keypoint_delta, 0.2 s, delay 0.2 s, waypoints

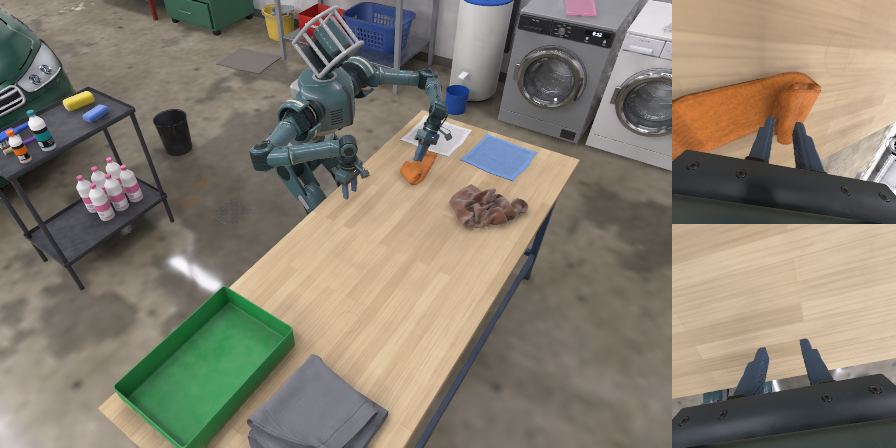R -1 1206 1418, 1 100 0, -59 0 -81, 42. L 295 1282 1714, -37 86 -35, -63 -51 -58, 25. Base. Camera 1350, -3 69 72, 100 4 0

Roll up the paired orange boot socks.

R500500500 L487484488514518515524511523 B500500500
